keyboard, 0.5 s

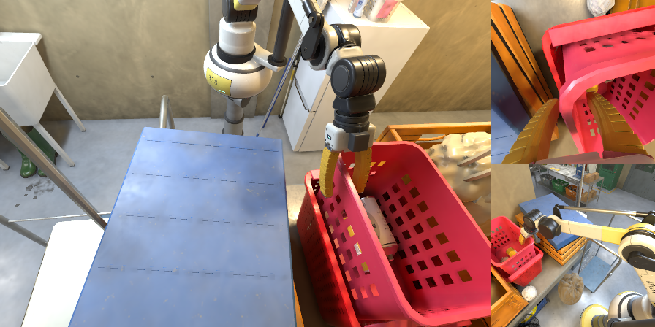R 278 483 283, 16 88 -45, 98 -10 15, 55. Camera 836, 8 81 58, 99 -10 0

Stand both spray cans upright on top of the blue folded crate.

> x52
